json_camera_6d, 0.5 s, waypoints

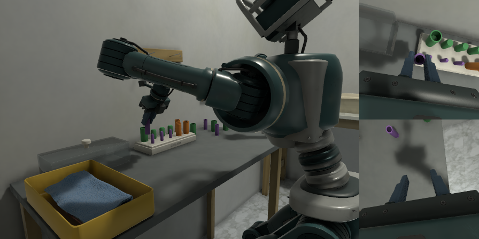R 349 -88 1216, -16 92 36, 69 -16 71, 47. L -132 7 982, -39 74 55, 69 -16 71, 21. Base. Camera 345, -2 -98 -20
{"right": {"position": [0.349, -0.088, 1.216], "rotation": [-0.710, -0.356, 0.607, 0.687, -0.160, 0.709], "gripper": 0.047}, "left": {"position": [-0.132, 0.007, 0.982], "rotation": [-0.612, -0.653, 0.446, 0.688, -0.162, 0.707], "gripper": 0.021}, "base": [0.000, 0.000, 0.000]}

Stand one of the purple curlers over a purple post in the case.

{"right": {"position": [0.348, -0.088, 1.216], "rotation": [-0.709, -0.361, 0.606, 0.687, -0.157, 0.710], "gripper": 0.047}, "left": {"position": [-0.120, 0.003, 1.017], "rotation": [-0.609, -0.654, 0.448, 0.687, -0.153, 0.710], "gripper": 0.017}, "base": [0.000, 0.000, 0.000]}
